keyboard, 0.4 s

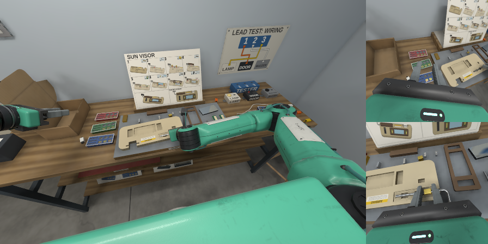R -23 498 395, -21 67 71, 96 0 29, 25. L -458 322 340, 18 59 79, 97 1 -23, 30. Base. Head -12 48. Camera 561, 0 74 67, 100 0 0

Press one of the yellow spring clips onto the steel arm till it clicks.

R> r3 s1
